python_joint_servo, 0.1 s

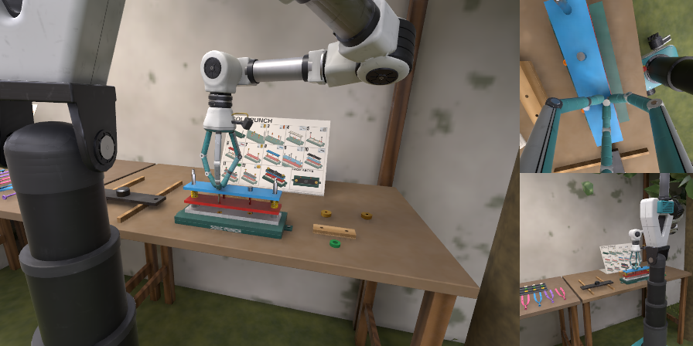R joints 52 58 -75 124 -115 86 122, 326 -172 117, -1 2 -100, -54 84 3, 8, tips 0 -11 199, 10 6 199, -8 5 199. Torso joints 488. Base. Camera -338 -275 351, 96 -1 -29, 0 -100 4
arm.servo_j([0.911, 1.005, -1.303, 2.167, -2.004, 1.503, 2.129])
arm.gripper.move(0.008)
arm.move_thumb(0.000, -0.011, 0.199)
arm.move_index(0.010, 0.006, 0.199)
arm.move_middle(-0.008, 0.005, 0.199)
torso.move(0.488)
base.move(0.000, 0.000, 0.000)

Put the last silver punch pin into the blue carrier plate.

arm.servo_j([0.905, 1.004, -1.306, 2.161, -2.012, 1.496, 2.125])
arm.gripper.move(0.000)
arm.move_thumb(0.000, -0.010, 0.199)
arm.move_index(0.010, 0.006, 0.200)
arm.move_middle(-0.008, 0.005, 0.200)
